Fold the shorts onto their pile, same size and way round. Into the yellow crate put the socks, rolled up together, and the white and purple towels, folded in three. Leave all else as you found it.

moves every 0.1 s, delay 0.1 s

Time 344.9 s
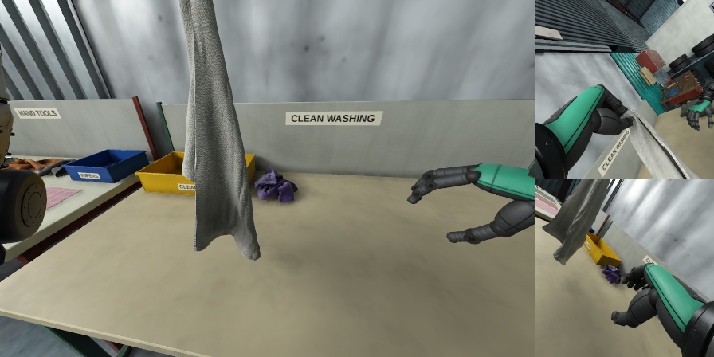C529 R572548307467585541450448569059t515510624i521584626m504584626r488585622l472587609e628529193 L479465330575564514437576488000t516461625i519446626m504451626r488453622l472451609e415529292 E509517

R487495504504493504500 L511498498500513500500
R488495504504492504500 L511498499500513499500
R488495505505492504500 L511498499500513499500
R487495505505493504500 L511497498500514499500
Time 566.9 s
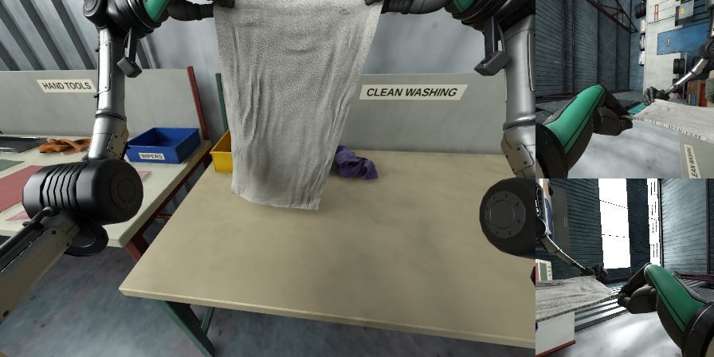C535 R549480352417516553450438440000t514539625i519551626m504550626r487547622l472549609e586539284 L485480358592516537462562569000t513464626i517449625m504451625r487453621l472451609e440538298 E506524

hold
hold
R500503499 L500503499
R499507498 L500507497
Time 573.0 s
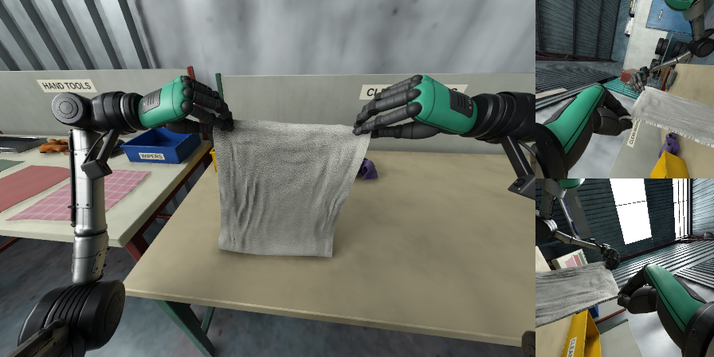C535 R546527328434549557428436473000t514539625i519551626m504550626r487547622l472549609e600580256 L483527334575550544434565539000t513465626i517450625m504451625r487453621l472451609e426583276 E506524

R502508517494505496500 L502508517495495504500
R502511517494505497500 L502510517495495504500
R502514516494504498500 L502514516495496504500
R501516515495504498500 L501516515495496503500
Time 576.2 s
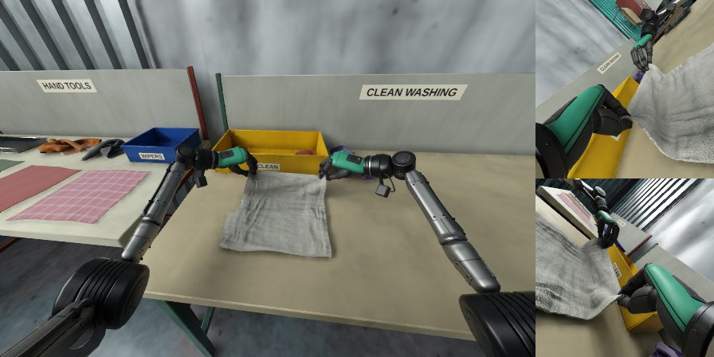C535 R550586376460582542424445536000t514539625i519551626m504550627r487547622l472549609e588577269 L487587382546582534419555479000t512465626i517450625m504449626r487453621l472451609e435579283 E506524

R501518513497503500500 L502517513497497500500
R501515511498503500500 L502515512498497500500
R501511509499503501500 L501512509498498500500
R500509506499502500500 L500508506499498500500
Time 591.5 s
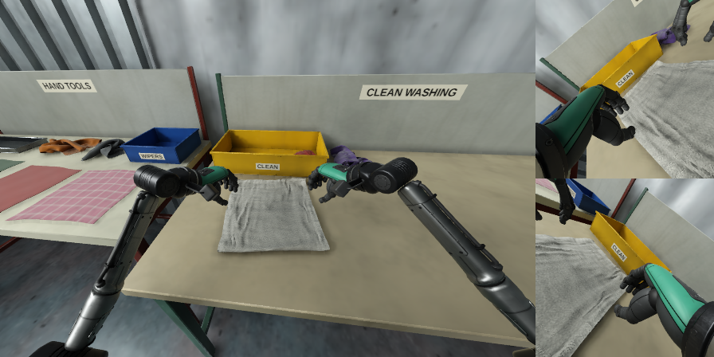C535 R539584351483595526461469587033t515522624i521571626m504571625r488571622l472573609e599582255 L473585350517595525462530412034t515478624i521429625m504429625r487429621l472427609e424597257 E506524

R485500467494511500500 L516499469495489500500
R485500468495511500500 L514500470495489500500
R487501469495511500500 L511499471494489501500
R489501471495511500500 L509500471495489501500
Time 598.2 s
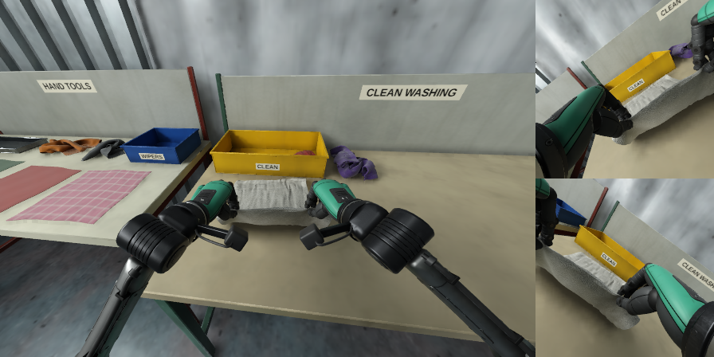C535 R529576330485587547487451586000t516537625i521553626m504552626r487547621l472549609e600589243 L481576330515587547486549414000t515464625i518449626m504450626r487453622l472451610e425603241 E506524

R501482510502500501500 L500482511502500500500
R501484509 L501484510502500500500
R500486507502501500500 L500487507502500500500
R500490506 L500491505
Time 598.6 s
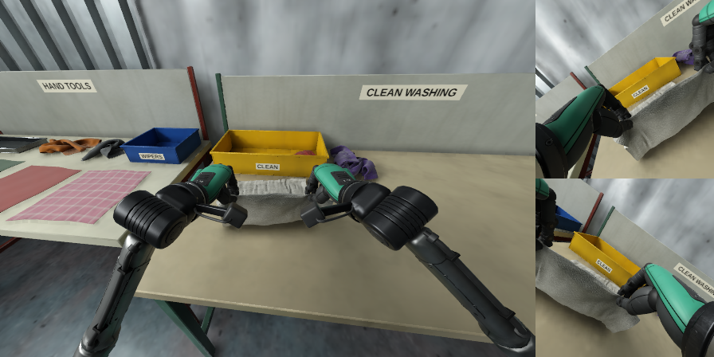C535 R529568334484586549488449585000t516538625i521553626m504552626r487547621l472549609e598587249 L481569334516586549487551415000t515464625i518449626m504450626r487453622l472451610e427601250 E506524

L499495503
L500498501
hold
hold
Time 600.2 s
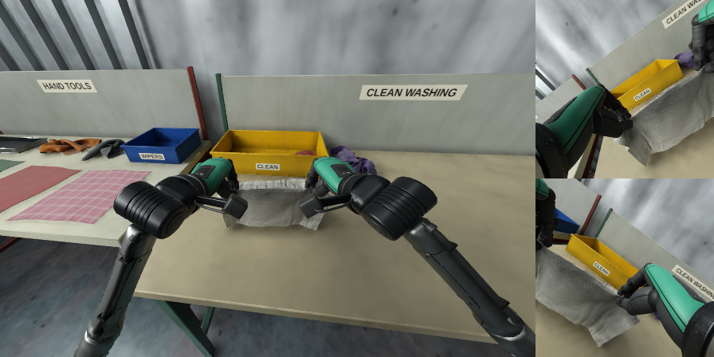C535 R529566336485585550489448585000t516538625i521553626m504552626r487547621l472549609e597587251 L481566336516585550486552416000t515464625i518449626m504450626r487453622l472451610e428601252 E506524

hold
hold
hold
hold
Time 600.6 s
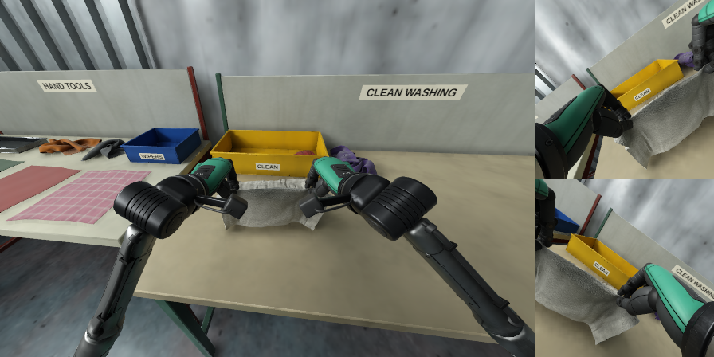C535 R529566336485585550489448585000t516538625i521553626m504552626r487547621l472549609e597587251 L481566336516585550486552416000t515464625i518449626m504450626r487453622l472451610e428601252 E506524

hold
hold
hold
hold
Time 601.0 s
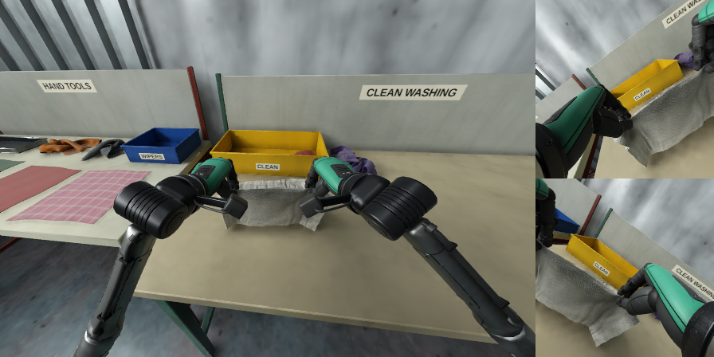C535 R529566336485585550489448585000t516538625i521553626m504552626r487547621l472549609e597587251 L481566336516585550486552416000t515464625i518449626m504450626r487453622l472451610e428601252 E506524

hold
hold
hold
hold
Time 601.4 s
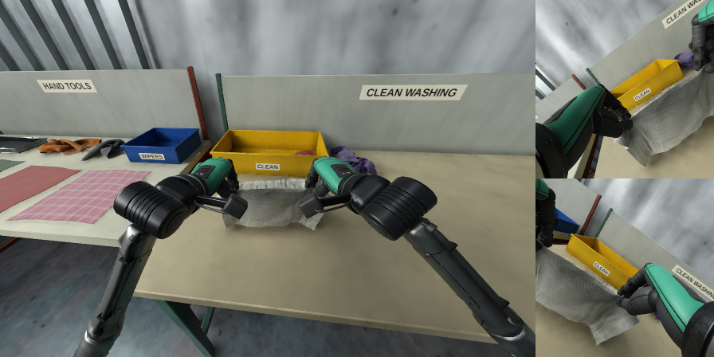C535 R529566336485585550489448585000t516538625i521553626m504552626r487547621l472549609e597587251 L481566336516585550486552416000t515464625i518449626m504450626r487453622l472451610e428601252 E506524

hold
hold
hold
hold
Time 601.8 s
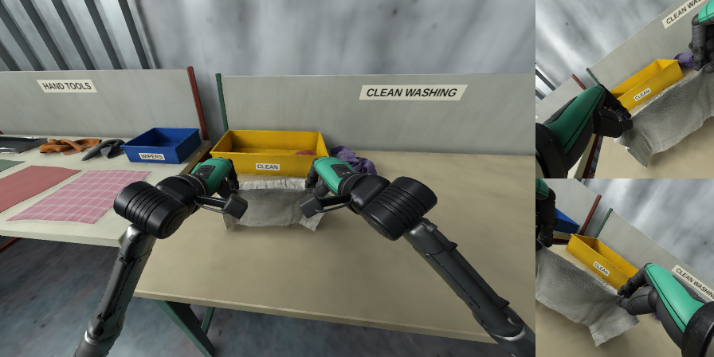C535 R529566336485585550489448585000t516538625i521553626m504552626r487547621l472549609e597587251 L481566336516585550486552416000t515464625i518449626m504450626r487453622l472451610e428601252 E506524

hold
hold
R500495502 L500495503501501500500
R500490505501500500500 L500490506
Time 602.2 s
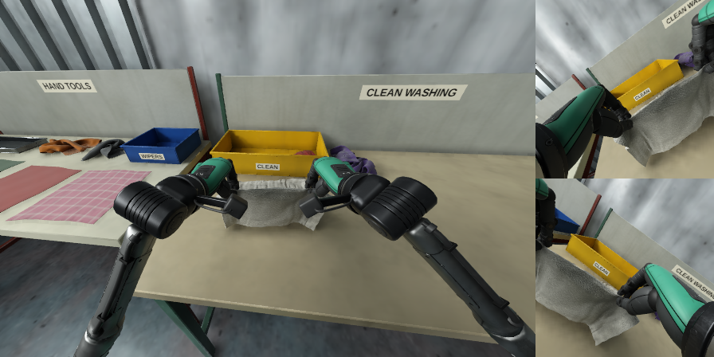C535 R529566336485585550489448585000t516538625i521553626m504552626r487547621l472549609e597587251 L481566336516585550486552416000t515464625i518449626m504450626r487453622l472451610e428601252 E506524

R501484509 L500485510501501499500
R501481511502501500500 L500481512502501499500
R500476513 L500477514
R500474514502501500500 L500474516502501500500
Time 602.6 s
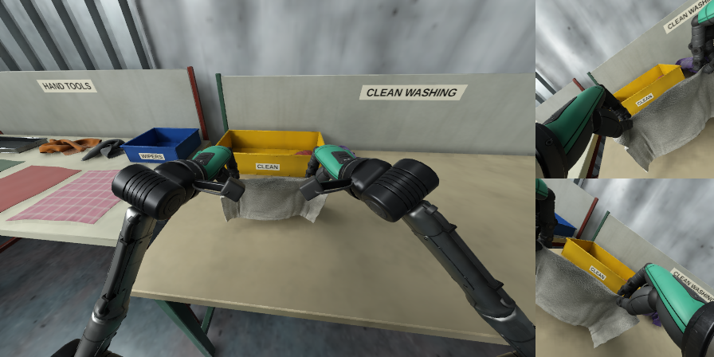C535 R530559340485584552489446584000t516538625i521553626m504552626r487547621l472549609e596585255 L481560340517584551485554417000t515464625i518449626m504450626r487453622l472451610e429599257 E506524

R501473514503502500500 L500472516503501500500
R500473513 L500472515503501500500
R500472512503501500500 L500472514503502499500
R500471511503501500500 L500472514
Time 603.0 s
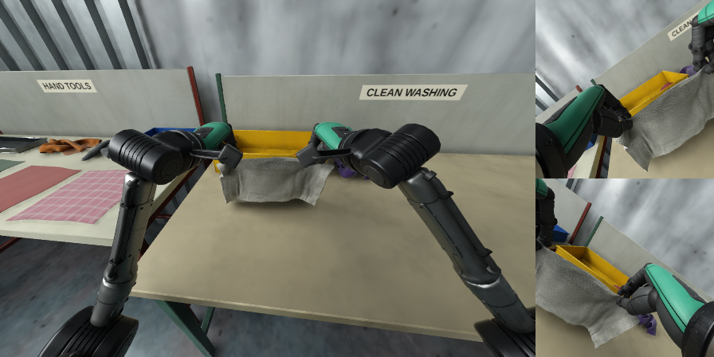C535 R530548345486583555491444582000t516538625i521553626m504552626r487547621l472549609e592580263 L481549347518582554484556419000t515464625i518449626m504450626r487453622l472451610e432593268 E506524

R501472511503502500500e495484517 L500472513502501500500
R500471510502502501500e495483516 L500471513503501500500
R500471509502501501500 L500471512503502499500
R500470508503501500500 L500470511503502499500
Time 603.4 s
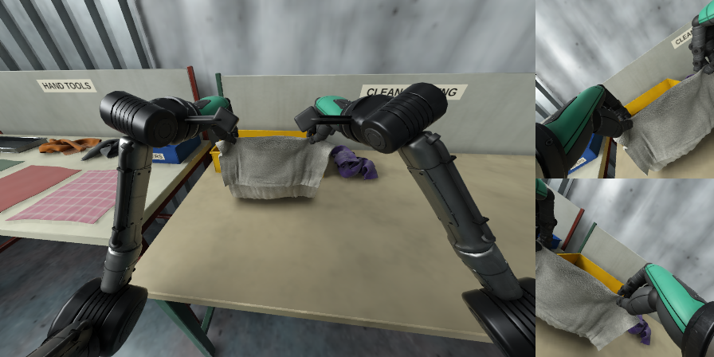C535 R530537350487581558493441581000t516538625i521553626m504552626r487547621l472549609e589574270 L481537353520581556483559421000t515464625i518449626m504450626r487453622l472451610e434586277 E506524

R500471507503502500500 L500471510
R500471507503502500500 L500471510503501500500
R500471506503502500500 L500471509503502499500
R500470506 L500470509503502499500
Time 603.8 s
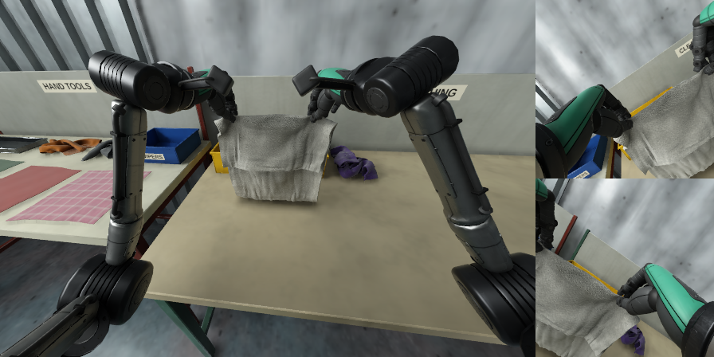C535 R530525353488578561495438579000t516538625i521553627m504552626r487547621l472549609e586567276 L481526357522579558482561423000t515464625i518448626m504450626r487453622l472451610e436578284 E506524

R499469505502502500500 L499469508503502499500
R499469506503502500500 L500470508
R499470505503502500500 L500470508502502499500
R500470505503502500500 L500469508503502499500
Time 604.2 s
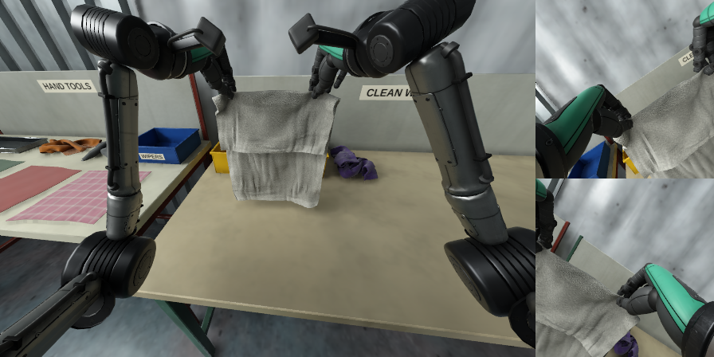C535 R530513356490577564497436577000t516538625i521553627m504552626r487547621l472549609e583559281 L481513361524577559480564425000t515464625i518448626m504450626r487453622l472451610e438569290 E506524

R500469504 L499469507
R499469503502501500500 L500469506503501500500
R499471502503502500500 L500471505503502500500
R499474501 L500474504
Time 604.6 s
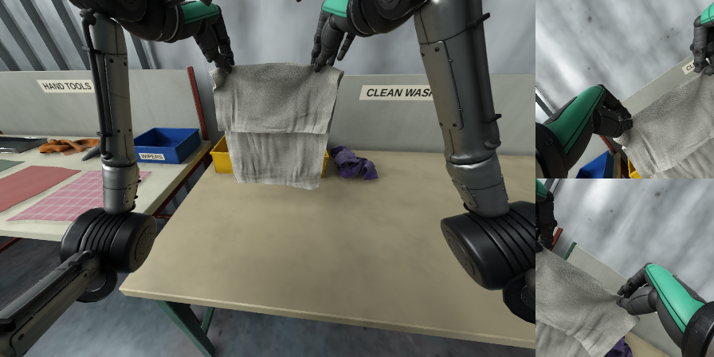C535 R530500358491575566498434575000t516538625i521553627m504552626r487547621l472549609e579550284 L481501364526575561479566428000t515464625i518448626m504450626r487453622l472451610e440560294 E506524

R500480501502501500500 L500479503502501499500
R500485501 L500485501
R500492500501501500500 L500492501
hold
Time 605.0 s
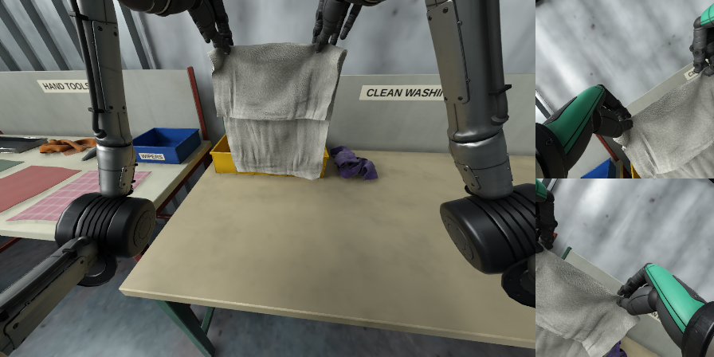C535 R529493359492573568500432574000t516538625i521554627m504552626r487547621l472549609e577544286 L481493365527573562478568430000t515464625i518448626m504450626r487453622l472451610e441553296 E506524

R500499499
hold
hold
hold
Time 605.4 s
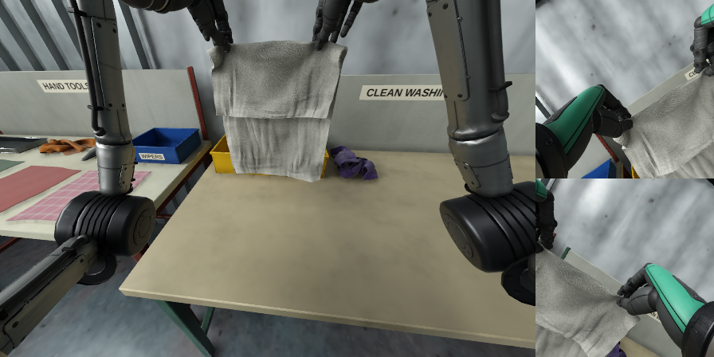C535 R529492358493573568500432573000t516538625i521554627m504552626r487547621l472549609e577544286 L481493366527573562478568430000t515464625i518448626m504450626r487453622l472451610e441552296 E506524

hold
hold
hold
hold
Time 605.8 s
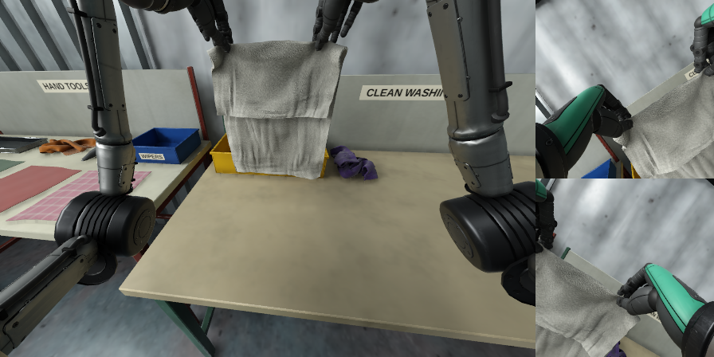C535 R529492358493573568500432573000t516538625i521554627m504552626r487547621l472549609e577544286 L481493366527573562479568430000t515464625i518448626m504450626r487453622l472451610e441552296 E506524

hold
hold
hold
hold
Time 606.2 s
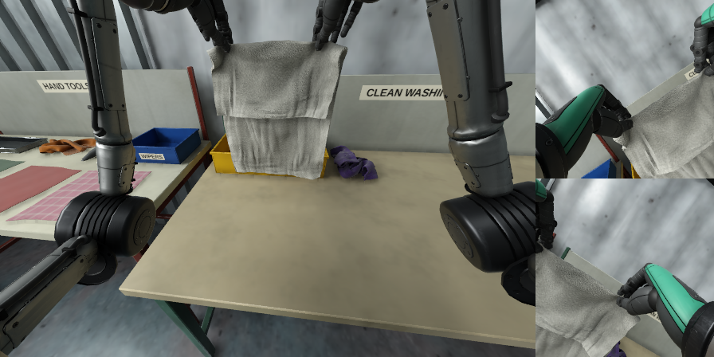C535 R529492358493573568500432573000t516538625i521554627m504552626r487547621l472549609e577544286 L481493366527573562479568430000t515464625i518448626m504450626r487453622l472451610e441552296 E506524

hold
hold
hold
hold
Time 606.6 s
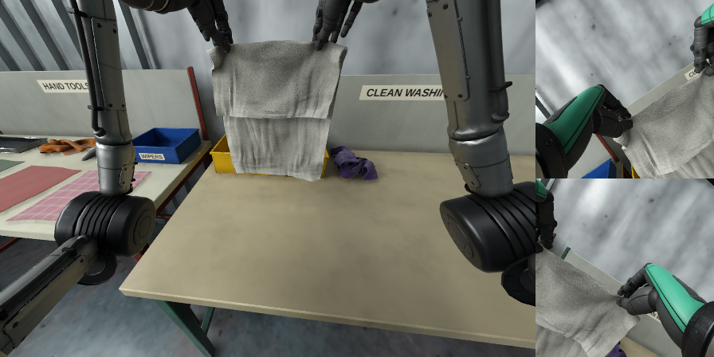C535 R529492358493573568500432573000t516538625i521554627m504552626r487547621l472549609e577544286 L481493366527573562479568430000t515464625i518448626m504450626r487453622l472451610e441552296 E506524

hold
hold
hold
hold
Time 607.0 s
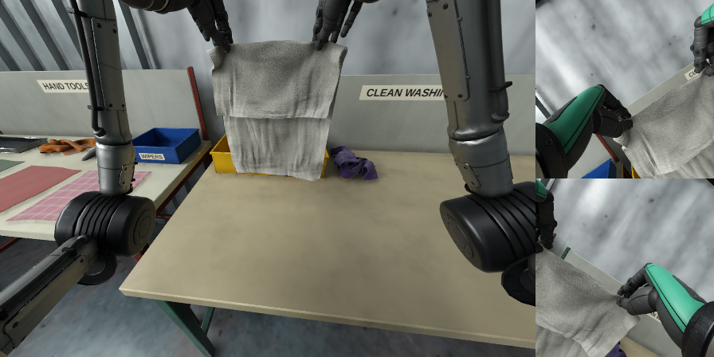C535 R529492358493573568500432573000t516538625i521554627m504552626r487547621l472549609e577544286 L481493366527573562479568430000t515464625i518448626m504450626r487453622l472451610e441552296 E506524

hold
hold
hold
hold
B502501500
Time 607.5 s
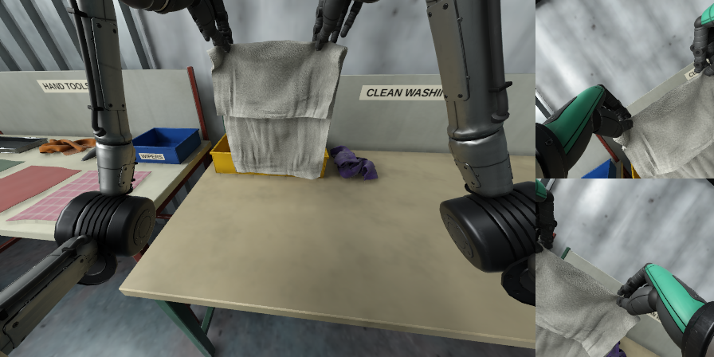C535 R529492358493573568500432573000t516538625i521554627m504552626r487547621l472549609e577544286 L481493366527573562479568430000t515464625i518448626m504450626r487453622l472451610e441552296 E506524

B506503501
B513505503
B520508505
B526511506
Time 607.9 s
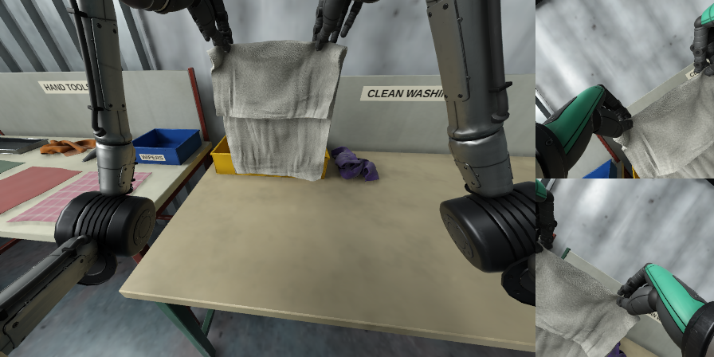C535 R529492358492573568500432573000t516538625i521554627m504552626r487547621l472549609e576544287 L481493366527573563478568430000t515464625i518448626m504450626r487453622l472451610e441553297 E506524

B530513506
B533514507
B535515507
L500499499 B536515508
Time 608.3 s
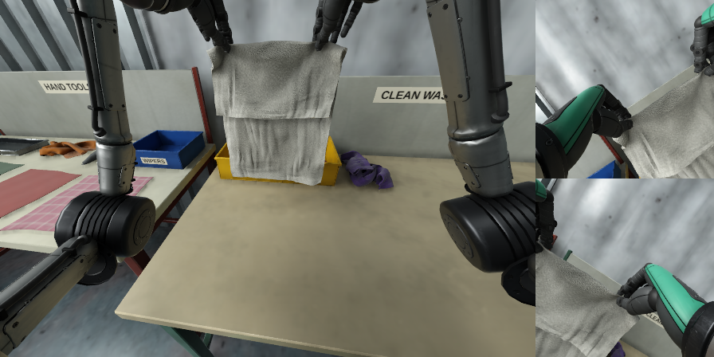C535 R529493358493573568500432573000t516538625i521554627m504552626r487547621l472549609e577544286 L481493366527573562479568430000t515464625i518448626m504450626r487453622l472451610e441552296 E506524

B536515507
B534514507
B531513506
B526511506
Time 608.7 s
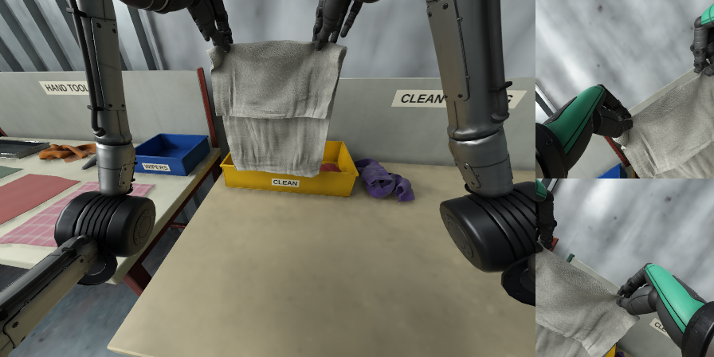C535 R529493358493573568500432573000t516538625i521554627m504552626r487547621l472549609e577544286 L481493366527573562479568430000t515464625i518448626m504450626r487453622l472451610e441552296 E506524

B520509505
B514506503
B508503502
hold
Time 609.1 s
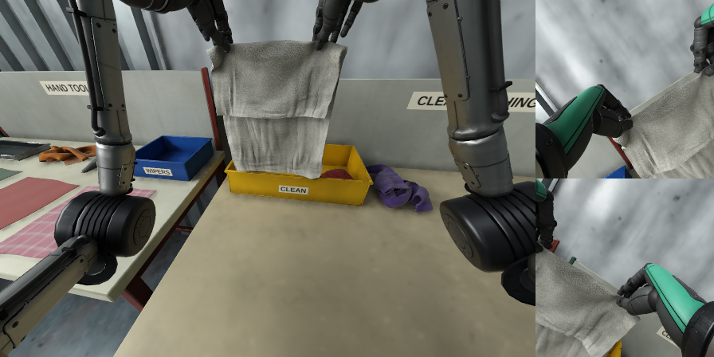C535 R529493358493573568500432574000t516538625i521554627m504552626r487547621l472549609e577544286 L481493366528573562479568430000t515464625i518448626m504450626r487453622l472451610e441552296 E506524

hold
hold
hold
hold
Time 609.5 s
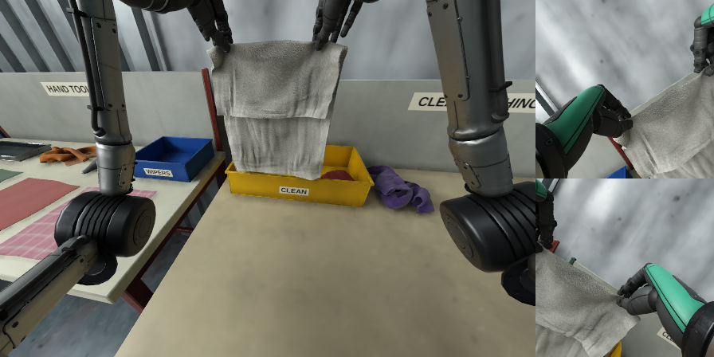C535 R529492358492573568500432573000t516538625i521554627m504552626r487547621l472549609e576544286 L481493365527573562478568430000t515464625i518448626m504450626r487453622l472451610e441552297 E506524

hold
hold
hold
hold
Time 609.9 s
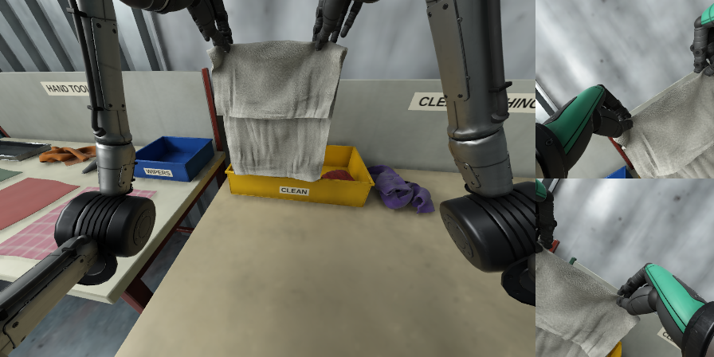C535 R529493358493573568500432573000t516538625i521554627m504552626r487547621l472549609e577544286 L481493366527573562479568430000t515464625i518448626m504450626r487453622l472451610e441552296 E506524

hold
hold
hold
hold
